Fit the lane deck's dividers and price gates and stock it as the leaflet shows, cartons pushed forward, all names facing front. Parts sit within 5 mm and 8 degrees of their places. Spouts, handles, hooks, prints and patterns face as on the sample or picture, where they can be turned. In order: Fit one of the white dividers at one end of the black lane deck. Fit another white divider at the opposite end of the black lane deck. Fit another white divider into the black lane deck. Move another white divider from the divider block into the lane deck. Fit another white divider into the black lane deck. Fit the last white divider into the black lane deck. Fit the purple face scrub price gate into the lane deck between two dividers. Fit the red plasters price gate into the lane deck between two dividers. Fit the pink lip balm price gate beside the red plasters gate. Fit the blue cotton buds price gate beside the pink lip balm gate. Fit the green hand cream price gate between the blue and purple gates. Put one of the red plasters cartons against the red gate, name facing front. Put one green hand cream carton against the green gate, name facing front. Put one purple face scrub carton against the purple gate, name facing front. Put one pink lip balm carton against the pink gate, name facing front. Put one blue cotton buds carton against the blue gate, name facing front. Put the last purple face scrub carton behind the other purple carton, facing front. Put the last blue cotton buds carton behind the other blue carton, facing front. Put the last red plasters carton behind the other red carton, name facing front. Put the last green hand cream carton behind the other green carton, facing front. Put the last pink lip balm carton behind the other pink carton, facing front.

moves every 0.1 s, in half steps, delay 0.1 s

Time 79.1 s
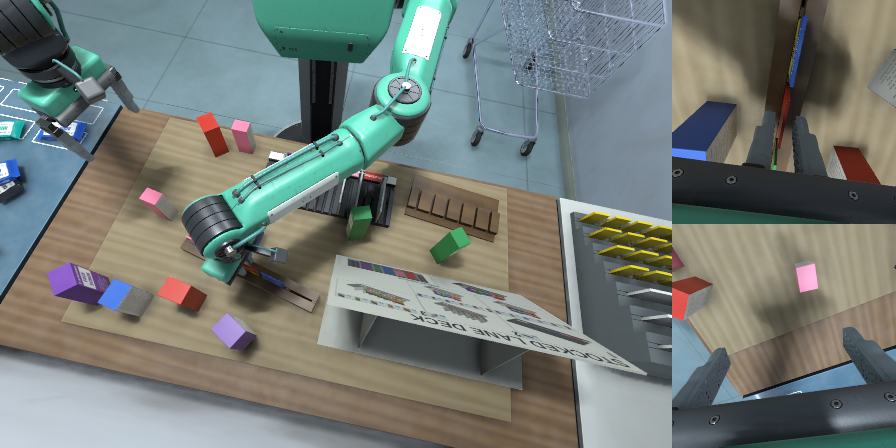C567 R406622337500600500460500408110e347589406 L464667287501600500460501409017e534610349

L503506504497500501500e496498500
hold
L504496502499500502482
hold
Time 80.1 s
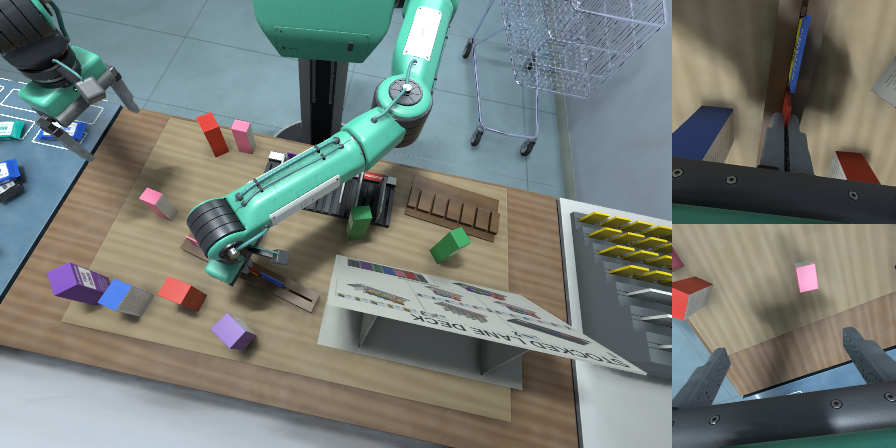C567 R406622337500600500460500408110e347589406 L464668287500600500460500409001e535609348

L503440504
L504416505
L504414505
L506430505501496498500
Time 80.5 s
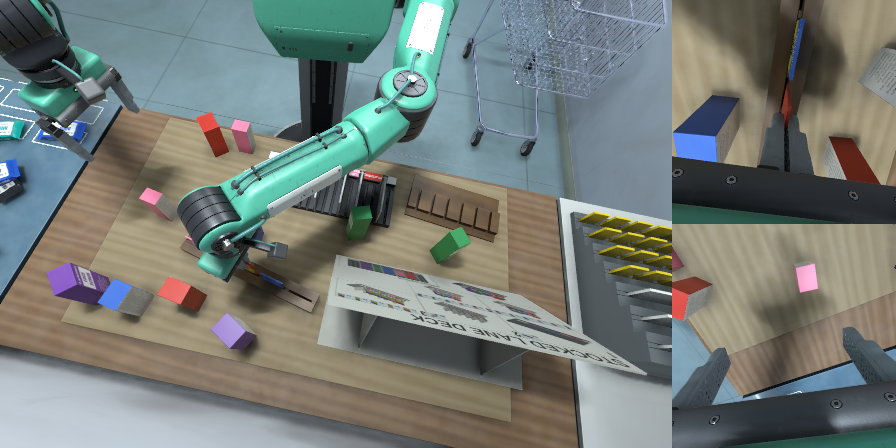C567 R406622337500600500460500408110e347589406 L464654287500600499460499409001e535602348

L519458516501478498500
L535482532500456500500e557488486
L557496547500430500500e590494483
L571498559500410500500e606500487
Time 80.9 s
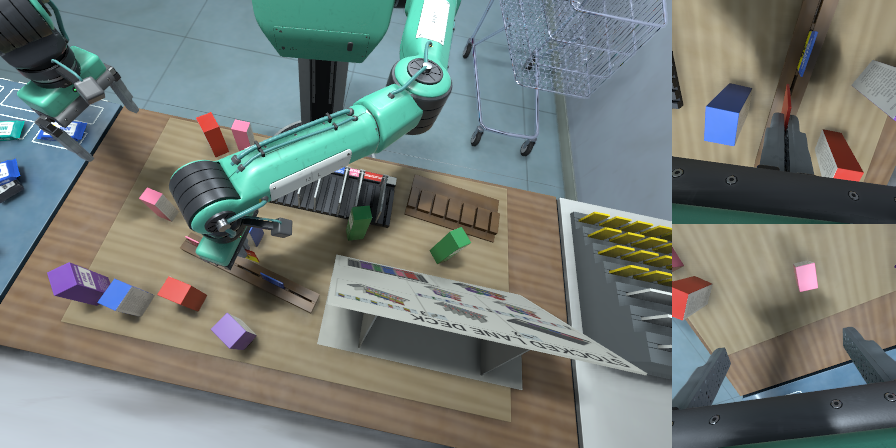C567 R405622337500600500460500408110e347589406 L469647291501600499482499402001e547598346

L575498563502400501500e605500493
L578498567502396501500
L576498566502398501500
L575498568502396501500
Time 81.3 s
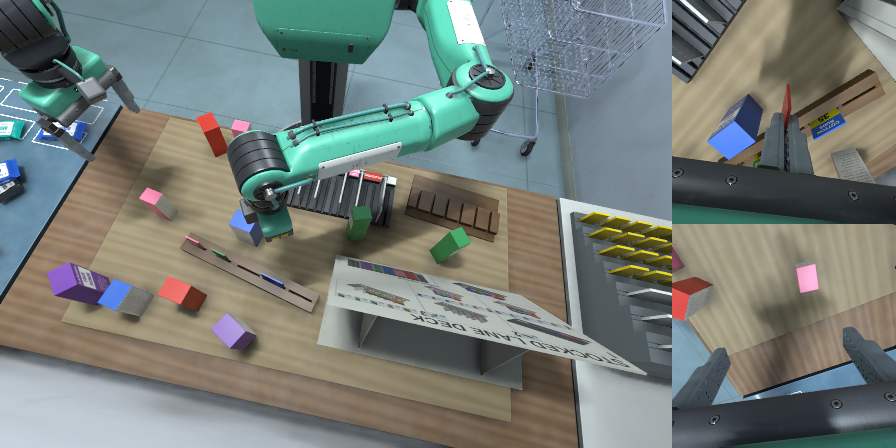C567 R406622337500600500460500408110e347590406 L485647305500600499554499416001e571598346

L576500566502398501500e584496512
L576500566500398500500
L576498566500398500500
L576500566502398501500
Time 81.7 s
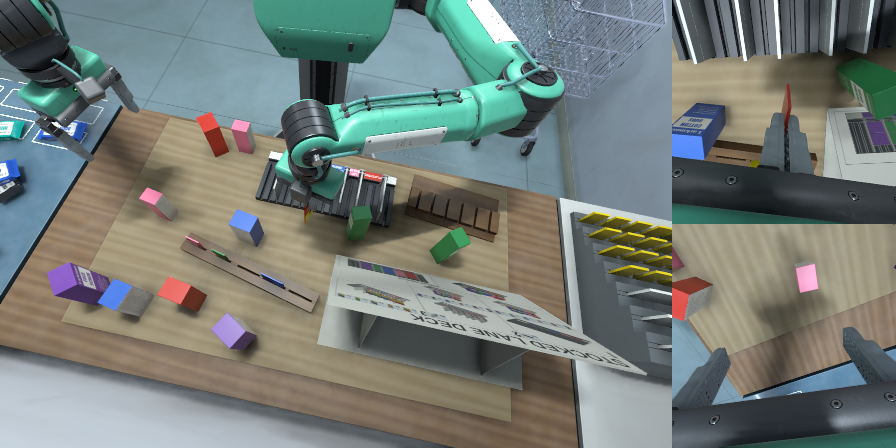C567 R406622337500600500460500408110e347589406 L501647319500600499597499477001e591597349

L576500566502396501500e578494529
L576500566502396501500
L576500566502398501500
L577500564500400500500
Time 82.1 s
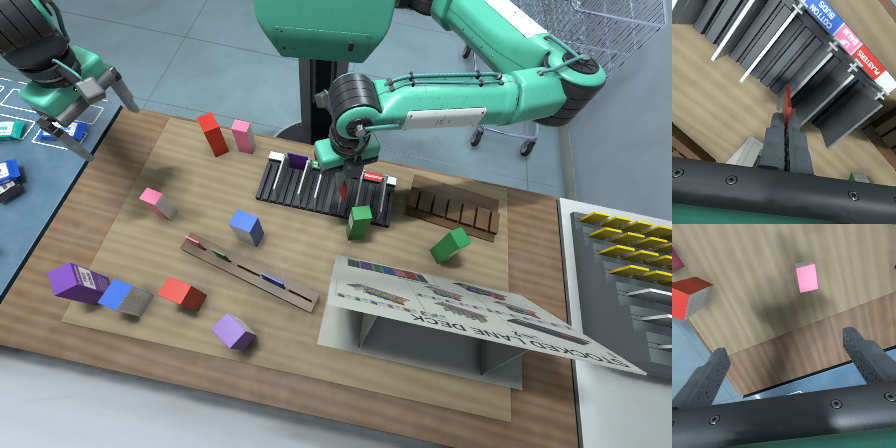C567 R406622337500600500460500408110e347589406 L517647333500600499586500552001e608596357

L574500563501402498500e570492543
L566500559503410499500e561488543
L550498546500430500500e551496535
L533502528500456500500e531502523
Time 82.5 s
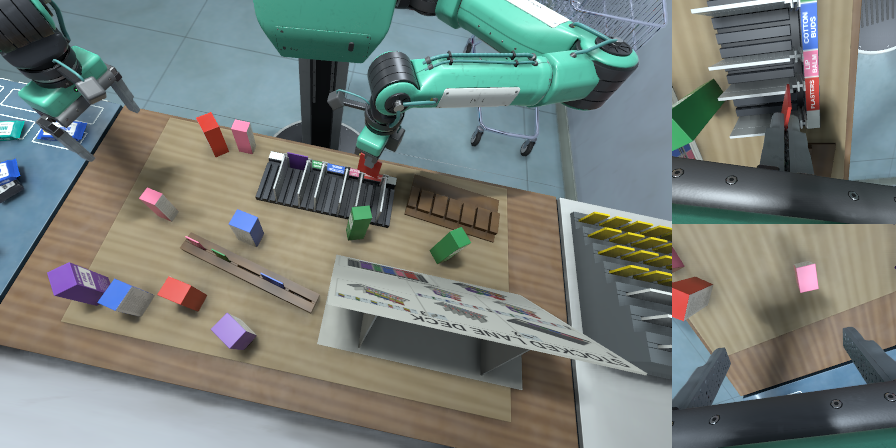C567 R406622337500600500460500408110e347589406 L531647346501600500533500594001e622594366

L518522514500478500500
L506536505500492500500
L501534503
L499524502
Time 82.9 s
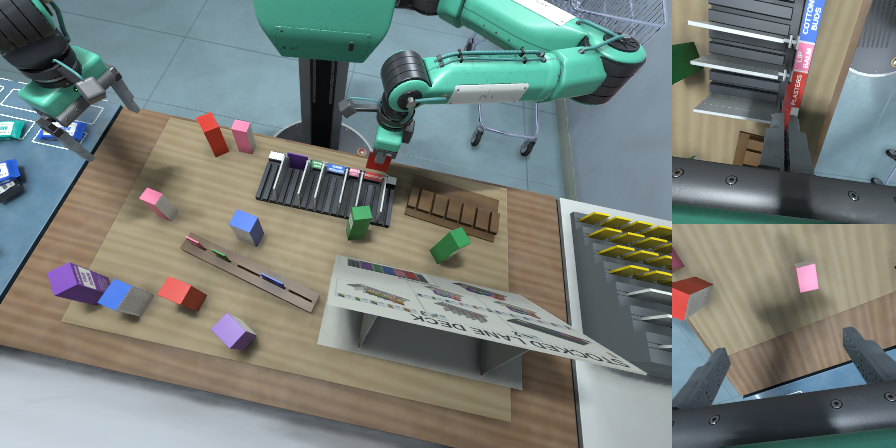C567 R406622337500600500460500408110e347589406 L535652349501600500518500598001e624597367

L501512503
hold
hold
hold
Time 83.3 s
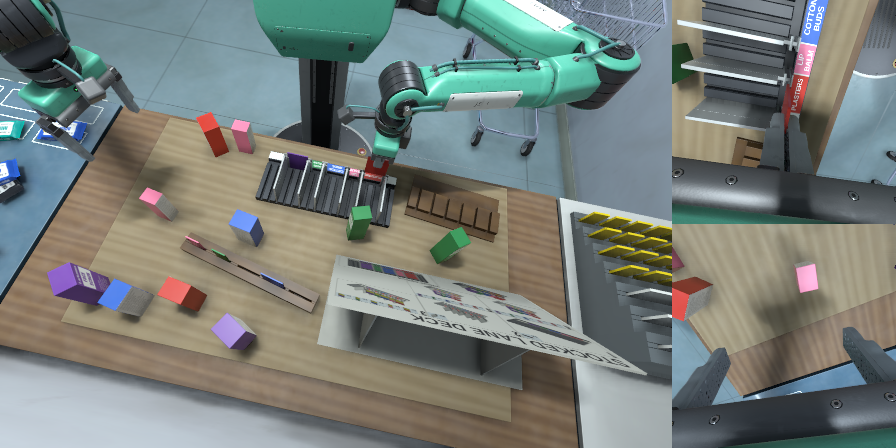C567 R406622337500600500460500408110e347589406 L535655349501600500518500598001e624598367

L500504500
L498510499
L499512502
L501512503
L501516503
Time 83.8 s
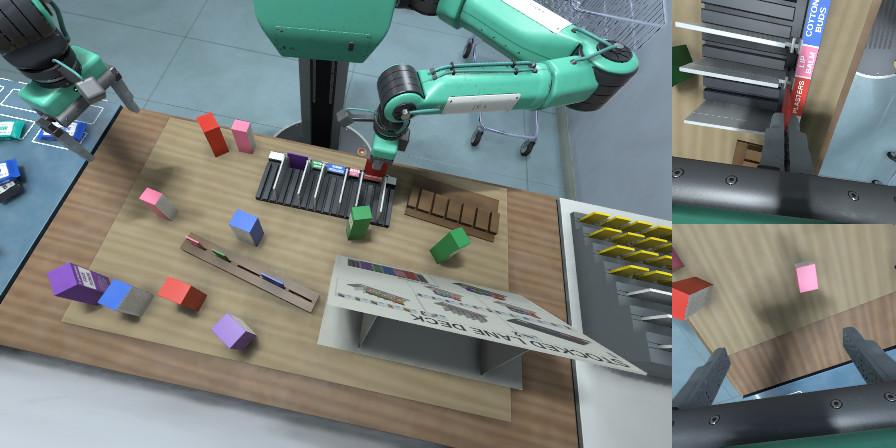C567 R406622337500600500460500408110e347589406 L534657349501600500518500598001e624600367

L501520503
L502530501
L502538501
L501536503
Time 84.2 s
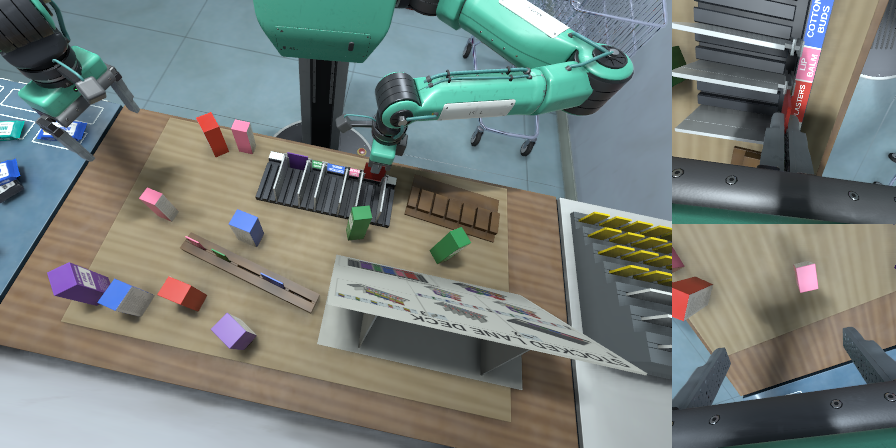C567 R406622337500600500460500408110e347589406 L534663349501600500518500598001e624604366

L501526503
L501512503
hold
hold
